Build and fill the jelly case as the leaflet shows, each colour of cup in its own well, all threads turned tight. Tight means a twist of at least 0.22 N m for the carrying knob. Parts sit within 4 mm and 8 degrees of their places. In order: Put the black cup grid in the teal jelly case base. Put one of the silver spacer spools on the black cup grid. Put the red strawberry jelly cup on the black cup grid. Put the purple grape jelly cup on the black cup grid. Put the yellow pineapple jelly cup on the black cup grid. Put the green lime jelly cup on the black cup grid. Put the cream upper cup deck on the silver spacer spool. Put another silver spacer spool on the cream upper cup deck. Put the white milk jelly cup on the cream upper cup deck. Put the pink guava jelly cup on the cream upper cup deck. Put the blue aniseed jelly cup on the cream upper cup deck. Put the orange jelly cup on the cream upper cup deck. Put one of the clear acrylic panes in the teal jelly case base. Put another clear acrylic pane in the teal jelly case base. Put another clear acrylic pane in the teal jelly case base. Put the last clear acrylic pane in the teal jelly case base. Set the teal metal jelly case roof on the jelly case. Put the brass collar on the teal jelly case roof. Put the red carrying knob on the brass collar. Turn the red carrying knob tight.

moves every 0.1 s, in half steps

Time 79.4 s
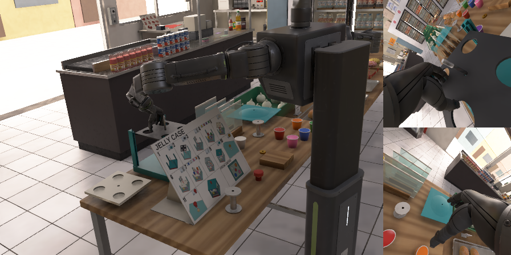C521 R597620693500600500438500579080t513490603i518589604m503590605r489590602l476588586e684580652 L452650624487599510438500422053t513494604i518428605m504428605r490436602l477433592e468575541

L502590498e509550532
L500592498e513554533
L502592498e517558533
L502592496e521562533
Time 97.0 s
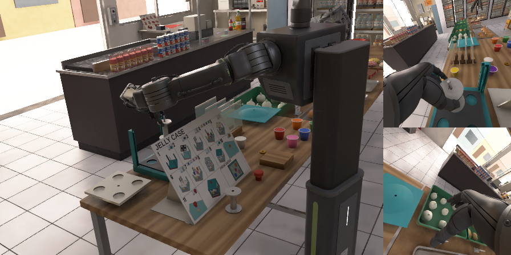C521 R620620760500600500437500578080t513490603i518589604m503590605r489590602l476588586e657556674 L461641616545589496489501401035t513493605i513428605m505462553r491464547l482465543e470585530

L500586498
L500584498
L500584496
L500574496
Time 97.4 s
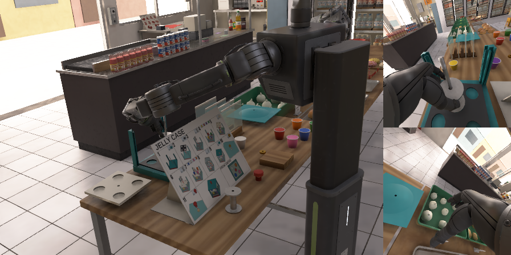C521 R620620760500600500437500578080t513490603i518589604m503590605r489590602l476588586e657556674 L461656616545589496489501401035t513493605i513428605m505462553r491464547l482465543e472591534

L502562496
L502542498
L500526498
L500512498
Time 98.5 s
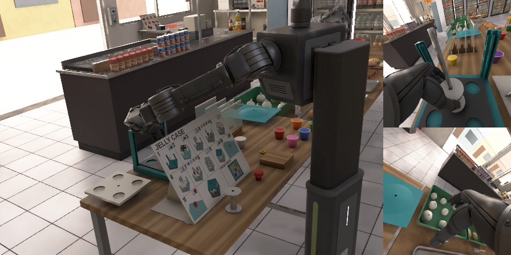C521 R620620760500600500437501578080t513490603i518589604m503590605r489590602l476588586e657556674 L461664616545589496489501401037t514494605i512427605m505462553r491464547l482465543e473596538

L502482496t500502500i500498500
L502468496i500499500m500500501r500500501l500500501
L502446498t499505500i500496500m500501504r500501503l500501503e489470487
L502424498m500502506r500503504e485458483
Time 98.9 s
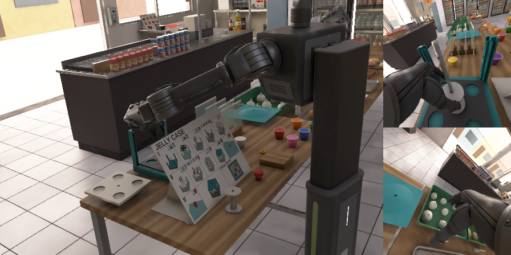C521 R620620760500600500437501578080t513490603i518589604m503590605r489590602l476588586e657556674 L461659616545589496489501401041t513497605i512424605m505462554r492465548l482465544e472593536

R500498498 L500404498m500501506r500501505l501502504
L500392498m500500505l500500503
L502384498r500501503
L502382498m500500502r500500502l500500501
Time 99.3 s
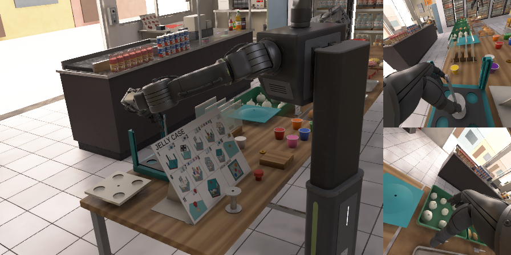C521 R620620760500600500437501578080t513490603i518589604m503590605r489590602l476588586e657556674 L461641616545589496489501401045t513500605i512422605m505463561r492466553l482466548e470585531

L510388500r500500502l500500501
L524400505502502500500
L553426518502506504500r500500501l500500501
L581450530504508508500r500500501e496478502
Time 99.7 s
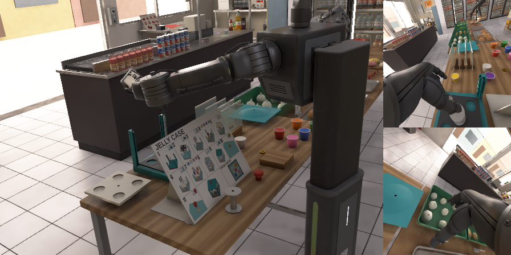C521 R620620760500600500437500578080t513490603i518589604m503590605r489590602l476588586e657556674 L465624617544590496488501401045t513500605i512422605m505463562r492466555l481466549e469579528

L606474541505510512500
L622488547505512512500
L632494550505512512500
L634498550505512512500
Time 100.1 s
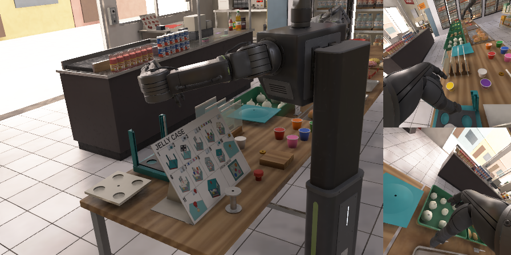C521 R620620760500600500437501578080t513490603i518589604m503590605r489590602l476588586e657556674 L484621625536593495482502402045t513500605i512422605m505463562r492466555l481466549e469577530

L634498550507512514500e497502560
L632498550507512514500e499498572
L632496550507512514500e502496584
L632498550507512514500
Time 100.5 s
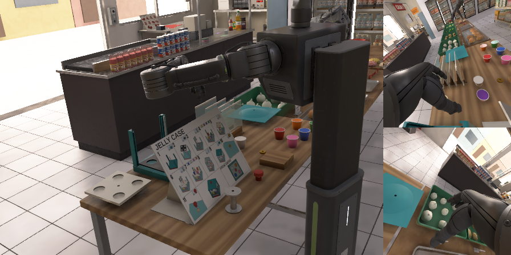C521 R620620760500600500437500578080t513490603i518589604m503590605r489590602l476588586e657556674 L507621634528596496474503403045t513500605i512422605m505463562r492466555l481466549e468577542

L632498550507514514500
L632498548507512514500
L632498548505512514500
L632498548505512514500e541504620
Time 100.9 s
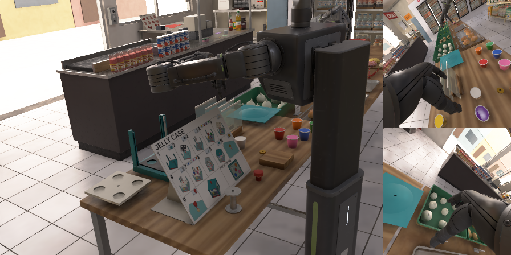C521 R620620760500600500437501578080t513490603i518589604m503590605r489590602l476588586e657556674 L526621642520598498468504405045t513500605i512422605m505463562r492466555l481466549e471578560

L630502548507512514500e553504622
L628508548507512514500e559502617
L620526543507512514500
L610548541507512514500
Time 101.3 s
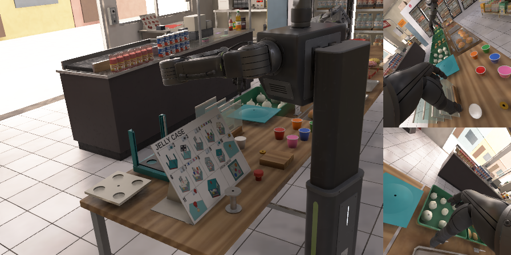C521 R620620760500600500437500578080t513490603i518589604m503590605r489590602l476588586e657556674 L551623652510600500459504409045t513500605i512422605m505463562r492466555l481466549e481579580

L601572534507512514500
L593590532507512514500
L589600530507512514500
L587606530507512514500
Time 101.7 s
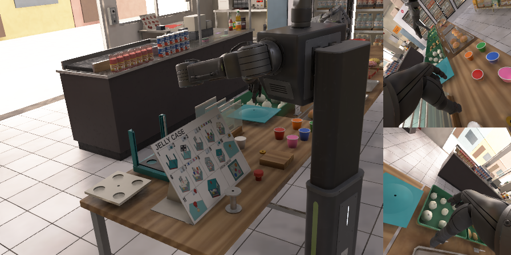C521 R620620760500600500437500578080t513490603i518589604m503590605r489590602l476588586e657556674 L568637659501600503453503412045t513500605i512422605m505463562r492466555l481466549e495587593

L587606530507512514500
L587606530507512514500e605576533
L585606530507512514500e613594515
L583604530505512514500e622602499
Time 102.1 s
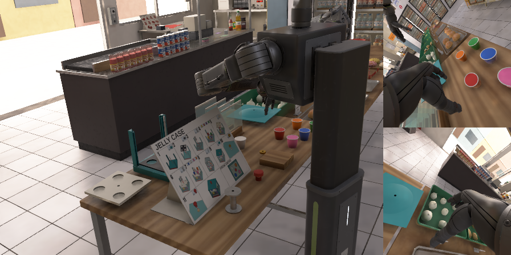C521 R620620760500600500437500578080t513490603i518589604m503590605r489590602l476588586e657556674 L583655665493600507446502416045t513500605i512422605m505463562r492466555l481466549e512599600

L575594525505512514500e619594487
L561578519505510512500e607574485
L538552510e571546487
hold
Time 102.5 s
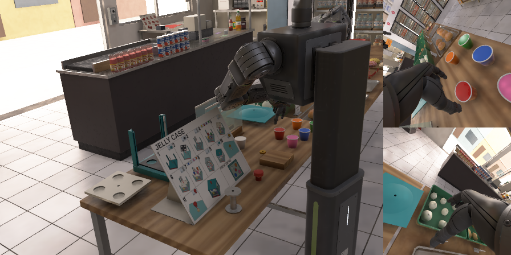C521 R621620760500600500437500578080t513490603i518589604m503590605r489590602l476588586e657556674 L595668670486599510441500419045t513500605i512422605m505463562r492466555l481466549e530612598

hold
L496504496
hold
hold
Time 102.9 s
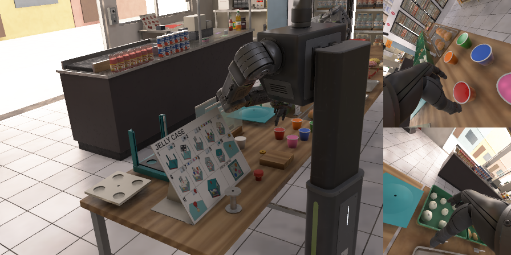C521 R620620760500600500437501578080t513490603i518589604m503590605r489590602l476588586e657556674 L595670670486598510441500419045t513500605i512422605m505463562r492466555l481466549e531614597

hold
hold
L498500496
hold
hold
L498498496
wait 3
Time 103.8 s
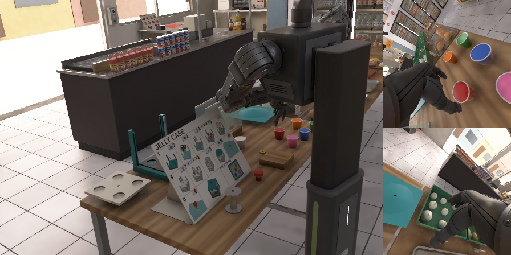C521 R620620760500600500437500578080t513490603i518589604m503590605r489590602l476588586e657556674 L595670669486598510441500419045t513500605i512422605m505463562r492466555l481466549e531614597

L500514498e514512493
L500526498e523520487
L500526496e516510495
L500514496500500500500e504490508
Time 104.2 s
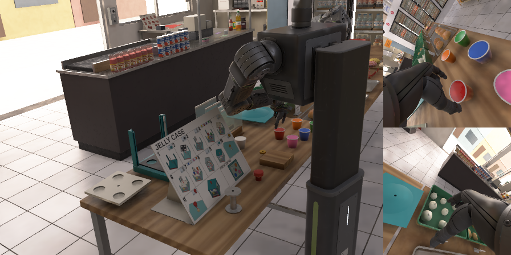C521 R620620760500600500437500578080t513490603i518589604m503590605r489590602l476588586e657556674 L595674669486599510441500419045t513500605i512422605m505463562r492466555l481466549e533616595

L500510496t500498500i500502500l501501501e497482516
L498522498t500496500i500504500r500500499l501501500e508496506
L498532498t500501500i501500500r500500499l501501500e514504501
L500528496t500499500i500501500r500499500e512496505
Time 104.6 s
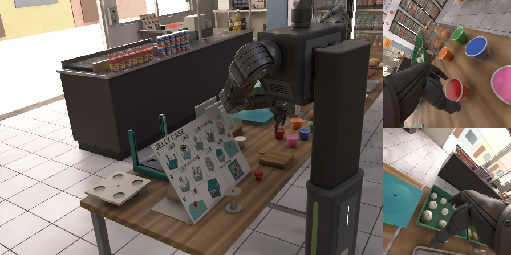C521 R620620760500600500437501578080t513490603i518589604m503590605r489590602l476588586e657556674 L595678669486599510441500419043t513499605i513423605m505463562r492466555l482467549e533615597

Lr500500501l500500501e503480514
L500506496t500496500i500504500
L498510496t500496500i500505500
L498512498
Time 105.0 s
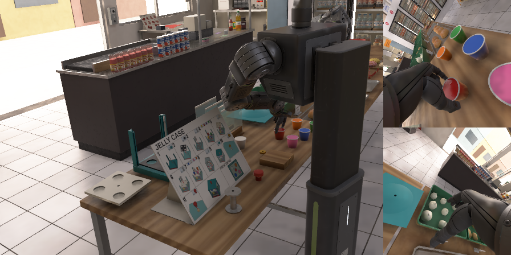C521 R620620760500600500437500578080t513490603i518589604m503590605r489590602l476588586e657556674 L595680669486599510441500419037t513495605i513428605m505463562r492466556l482467550e534613598

Lt500497500
Li500503500r500500499
Lt500494500i500508500m500500498r500500498l500500498
Lt500498500i500503500m500500501r500500499l500500499
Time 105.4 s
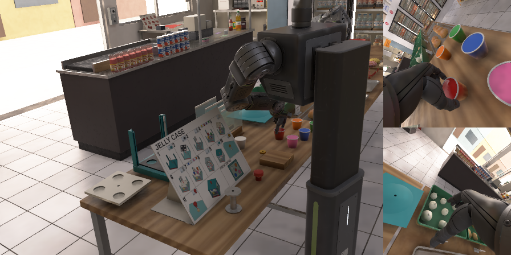C521 R620620760500600500437500578080t513490603i518589604m503590605r489590602l476588586e657556674 L595681669486599510441500419032t513492605i513432606m505463561r492466555l482467549e534613598

Lt500501500m500500501
Lt500496500i500504500
Lt501491499i501509499m500500497r500500498l500499498
Ll501500498
Lt500490499i501510499r500500498l501499498
Lm500500497r500500498l501499498
L500498496r500500498l500500498
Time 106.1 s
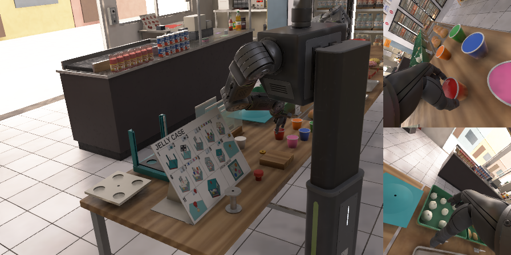C521 R620620760500600500437500578080t513490603i518589604m503590605r489590602l476588586e657556674 L595681669486599510441500419030t513491604i513433605m505463559r492466552l483466547e534613598

Lm500500497r500500498l500500498
hold
L500496496m500500497r500500498l500500498
L500482496e498502498
L500464498e492506494
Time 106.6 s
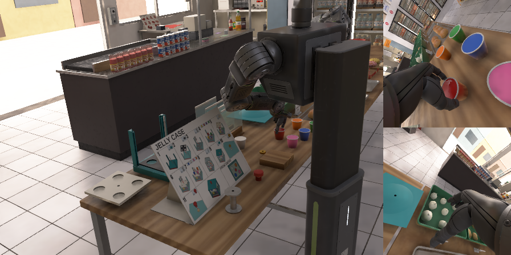C521 R620620760500600500437500578080t513490603i518589604m503590605r489590602l476588586e657556674 L595680669486599510441500419030t512491604i513433605m505463554r492467549l482466544e534613598

L500436496m500499498r500499499l500499499e486508491
L498412496e482500497
L498392498
L498382498500500500500
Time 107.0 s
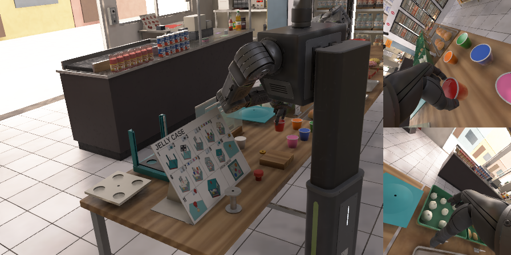C521 R620620760500600500437501578080t513490603i518589604m503590605r489590602l476588586e657556674 L595667669486599510441500419030t512491604i513433605m505462553r492466548l482465543e530614597

L500378498t501490500r499499499e475452529
L500378498e477444533
L500378498e481440533
L500378496e478422537
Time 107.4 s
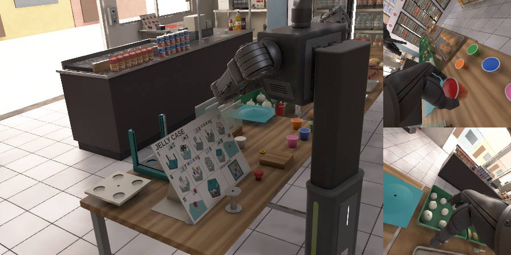C521 R620620760500600500437501578080t513490603i518589604m503590605r489590602l476588586e657556674 L595647670486599510441500419030t513491605i513433605m505462553r491465548l482465543e526605602

L500376496e474396543
L500378496e474372545
L498380496e478370537
L496382496e485374527
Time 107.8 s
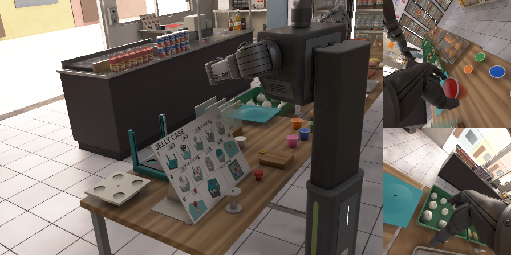C521 R620620760500600500437501578080t513490603i518589604m503590605r489590602l476588586e657556674 L594626669486599510441500419030t513491605i513433605m505462553r491465548l482465543e521586609

L478398489e473394511
L455418478e452406494
L421448467500498500500e425440473
L394472457500496500500e406464456
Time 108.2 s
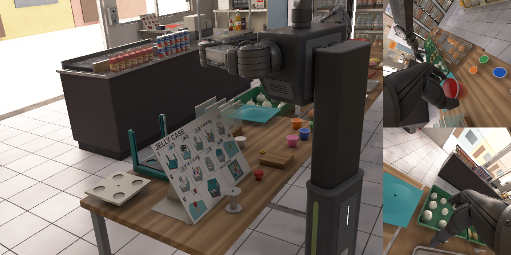C521 R621620760500600500437501578080t513490603i518589604m503590605r489590602l476588586e657556674 L588611667486598510441500419030t513491605i513433605m505462553r491465548l482465543e513569608

L376490450498494500500
L368498448
L366498448498496500500
L366500446500496500500
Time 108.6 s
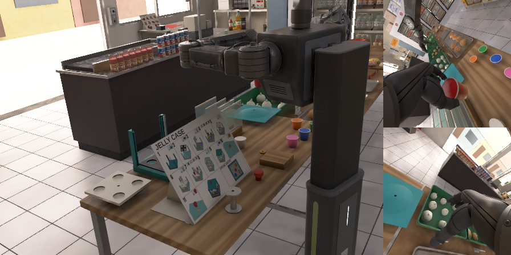C521 R620620760500600500437501578080t513490603i518589604m503590605r489590602l476588586e657556674 L566609659486599510443500418030t513491605i513433605m505462553r491465548l482465543e494568597

L366502446500494500500
L366502446
L366502446498496502500
L366502446498496502500
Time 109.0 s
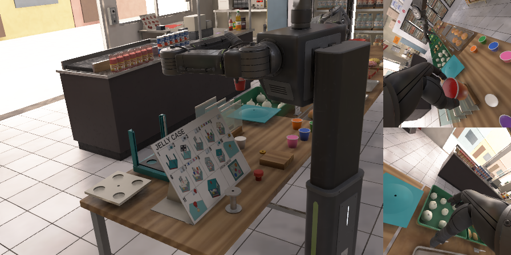C521 R620620760500600500437501578080t513490603i518589604m503590605r489590602l476588586e657556674 L544609650486599510445501416030t513491605i513433605m505462553r491465548l482465543e479569579

L366502446498494502500
L372502448
L406502462500496500500
L449502478
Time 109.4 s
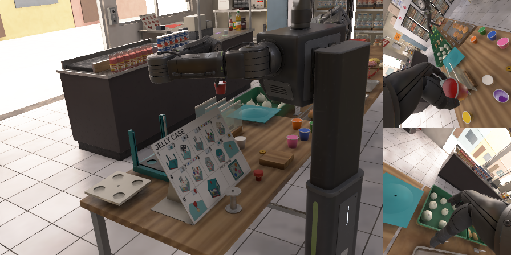C521 R620620760500600500437501578080t513490603i518589604m503590605r489590602l476588586e657557674 L523610642486599509448500415030t513491605i513433605m505462553r491465548l482465543e470570560

L482500491
hold
hold
hold
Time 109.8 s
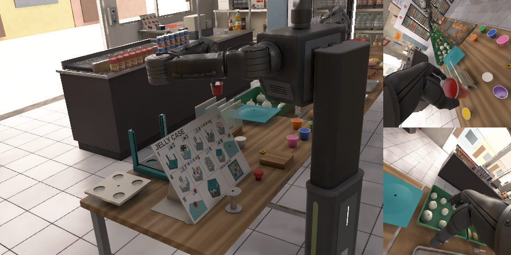C521 R620620760500600500437501578080t513490603i518589604m503590605r489590602l476588586e657557674 L520610642486599509448500415030t513491605i513433605m505462553r491465548l482465543e470570558

L455500478500498500500
L410500462
L378498449500496500500e484496401
L368498446500496500500e490494403
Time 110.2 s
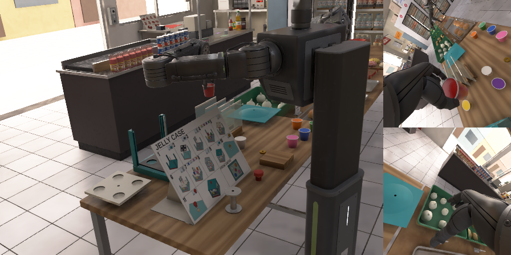C521 R620620760500600500437501578080t513490603i518589604m503590605r489590602l476588586e657556674 L509610637486599509449500414030t513491605i513433605m505462553r491465548l482465543e468570548

L368498446500494500500e496492412
L370500448
L370498448500496502500
L368498448500496502500
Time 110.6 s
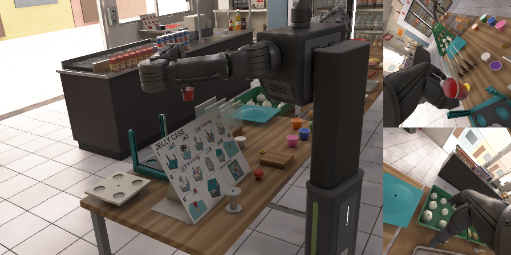C521 R620620760500600500437501578080t513490603i518589604m503590605r489590602l476588586e657556674 L486610629486599508451500413030t513491605i513433605m505462553r491465548l482465543e468570532

L368498446500494502500
L368498446
L368498446500494500500
L372502448
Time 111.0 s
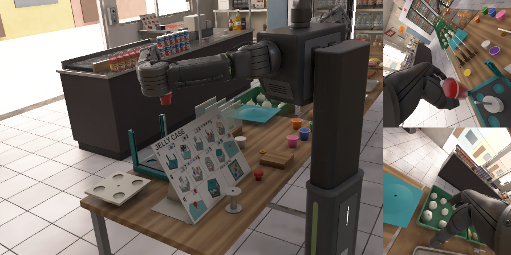C521 R620620760500600500437500578080t513490603i518589604m503590605r489590602l476588586e657556674 L463610620485599508454500411030t513491605i513433605m505462553r491465548l482465543e469570524

L388514455e502500490
L408530462498496502500
L437558473
L465582484
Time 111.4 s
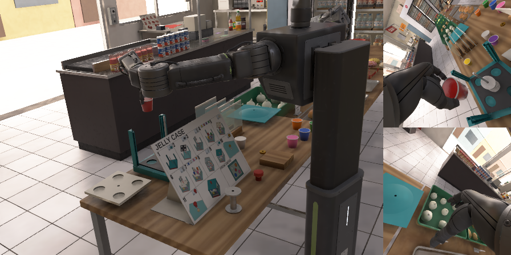C521 R620620760500600500437500578080t513490603i518589604m503590605r489590602l476588586e657556674 L445615614485599507456500410030t513491605i513433605m505462553r491465548l482465543e469571523

L486600493
L498610496
L502612496
L502614498
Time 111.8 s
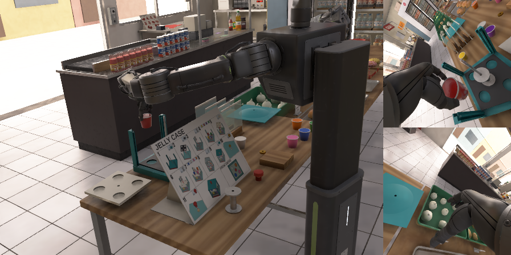C521 R620620760500600500437500578080t513490603i518589604m503590605r489590602l476588586e657556674 L444633613485599507456499410030t513491605i513433605m505462553r491465548l482465543e469577524

L502614498e503538524
L502614498
L502612496
L502608496
